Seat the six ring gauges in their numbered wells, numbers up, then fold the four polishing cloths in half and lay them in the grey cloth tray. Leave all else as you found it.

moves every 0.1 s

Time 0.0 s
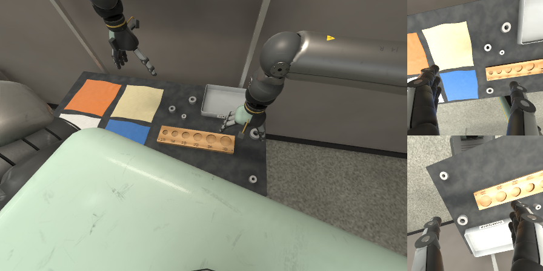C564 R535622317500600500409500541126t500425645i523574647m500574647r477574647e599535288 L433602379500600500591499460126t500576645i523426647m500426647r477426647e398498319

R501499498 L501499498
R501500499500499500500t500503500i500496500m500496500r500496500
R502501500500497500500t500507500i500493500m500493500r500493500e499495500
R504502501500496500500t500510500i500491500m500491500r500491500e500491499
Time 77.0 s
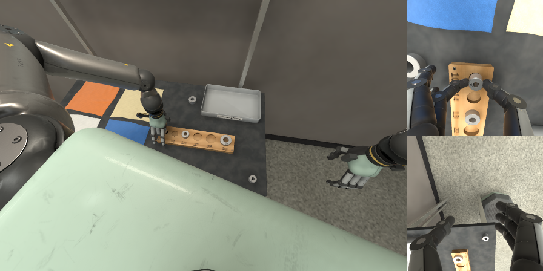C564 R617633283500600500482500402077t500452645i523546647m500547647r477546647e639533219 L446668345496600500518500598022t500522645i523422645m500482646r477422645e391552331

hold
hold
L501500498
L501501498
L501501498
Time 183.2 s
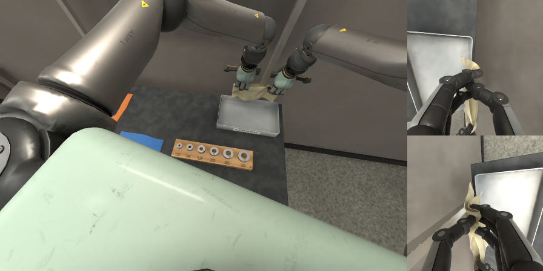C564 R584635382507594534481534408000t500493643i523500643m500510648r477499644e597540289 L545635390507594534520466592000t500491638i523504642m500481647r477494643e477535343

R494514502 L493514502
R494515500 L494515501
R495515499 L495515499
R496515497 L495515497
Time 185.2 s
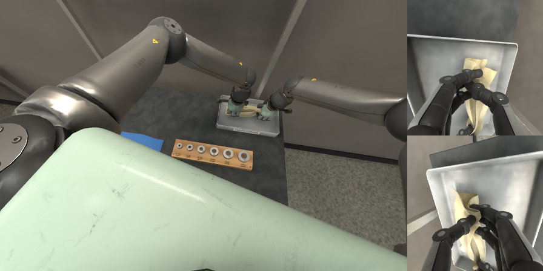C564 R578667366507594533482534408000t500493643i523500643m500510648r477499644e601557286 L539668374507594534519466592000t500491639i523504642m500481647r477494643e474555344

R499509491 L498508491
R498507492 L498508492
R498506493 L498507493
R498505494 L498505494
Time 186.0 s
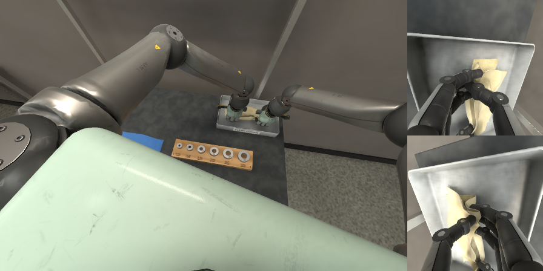C564 R577673362507594534482534408000t500493643i523500643m500510648r477499644e603560285 L538673370507594534519466592000t500491639i523504642m500481647r477494643e474559343

hold
L499499499
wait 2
R499499498499499500500 L499499498499500500500
R499499498497499500500 L499499497497500500500
R499498497495500501500 L499499497495500501500
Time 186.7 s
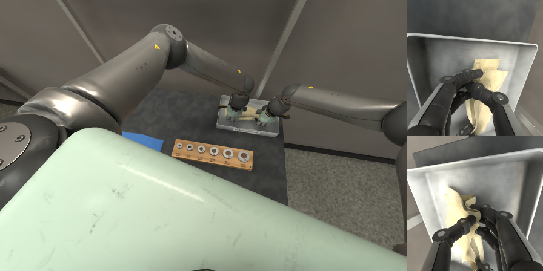C564 R577673362506595531483531407000t500493643i523500643m500510648r477499644e602560285 L538673369506595531519469593000t500491638i523504642m500481647r477494643e474559343

R498498496494500501500 L498498496493499501500
R499498495492500501500 L499498495492499501500
R499498495491501501500 L498498495491500502500
R498497495491500502500 L498498494491501502500
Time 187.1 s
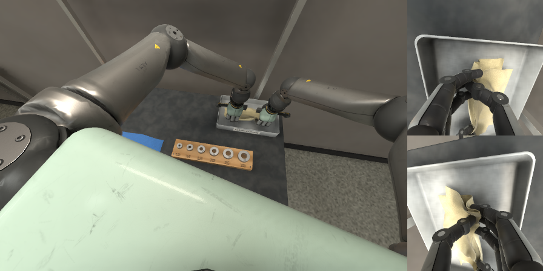C564 R577672360504598519482519404000t500493643i523500643m500510648r477499644e598560288 L538672367504598518519481596000t500491638i523504642m500481647r477494643e475559343

R498498494490500502500 L499498494491500501500
R499498494490500501500 L499498494491500501500
R499499494491500501500 L498498494491500502500
R499498494492500501500 L498499495492500502500
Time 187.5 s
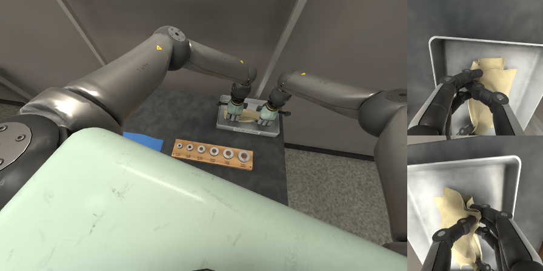C564 R576672357501600505482505402000t500493643i523500643m500510648r477499644e592560291 L538672365501600505519495598000t500491638i523504642m500481647r477494643e476559342

R499498494493500501500 L498499495493500501500
R499498494 L498498494496500501500
R499498494499500500500 L499498495
R499498496 L499498496
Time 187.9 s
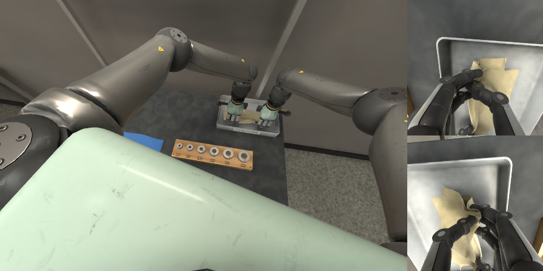C564 R576671355500600500481500402000t500493643i523500643m500510648r477499644e589560292 L537672363500600500520500598000t500491638i523504642m500481647r477494643e477560342

R500499496 L499499497
L499499498
hold
R499499499
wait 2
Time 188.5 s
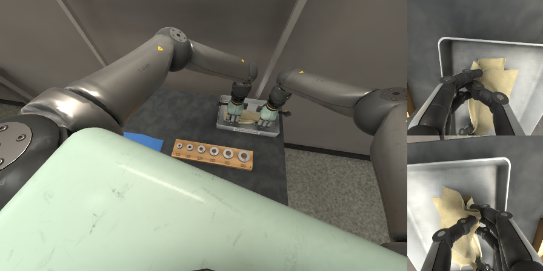C564 R576672355500600500481500402000t500493643i523500643m500510648r477499644e590560292 L537672363500600500519500598000t500491638i523504642m500481647r477494643e477560342

hold
R500498499t500505498i500503501m500492497r500502501 L499498499t500497497i500498501m500511496r500498500
R500497500t500493501i500514503m500503499r500513503 L499497500t500514504i500485504m500503498r500490502
R500496500t500480502i500520503m500515499r500523503 L500496500t500529506i500471505m500493499r500480503
R500495500t500476502i500522502r500526502 L500496501t500533506i500476503m500488500r500479503
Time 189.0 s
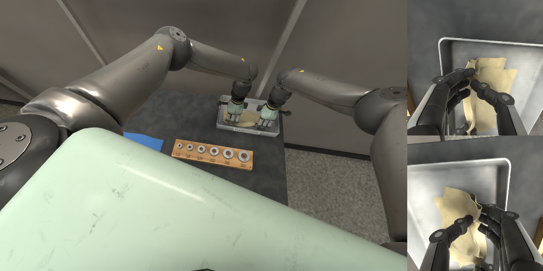C564 R576671356500600500481500402016t500483644i523514646m500517647r477514647e589560292 L537671363500600500519500598009t500506643i523486646m500479646r477481645e477559342

R500495500i500518501m500517500r500520500 L500496501i500482502
R499495500i500513500m500510500 L500496500t500520502i500488501
R499496500i500507500 L499496500t500512500i500492500
R500497499 L499496500
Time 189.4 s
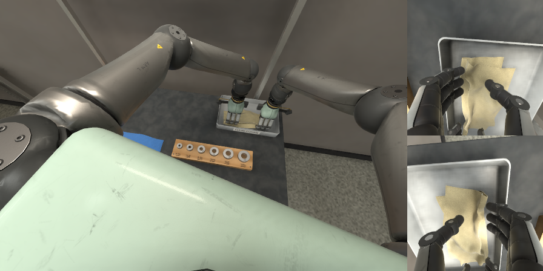C564 R576669356500600500481500402042t500469645i523529647m500529647r477530646e589559293 L537669364500600500519500598040t500529645i523471647m500471646r477471646e477559342

R500496499 L499495499t500504500
R500494498 L499494498
R499491498 L499491499
R499488498 L499489499
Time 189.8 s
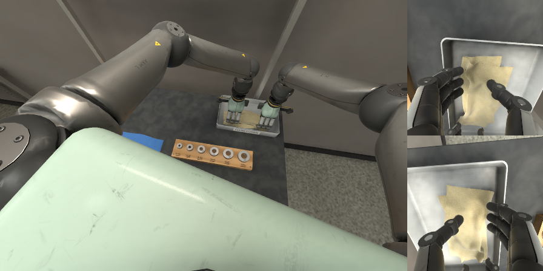C564 R576666356500600500481500402043t500469645i523530647m500530647r477530646e590558292 L537666364500600500520500598043t500531645i523470646m500471646r477471646e476557343

R499485498 L499486499
R500483499 L499483498
R500481500 L500480499
R500479500 L500479501
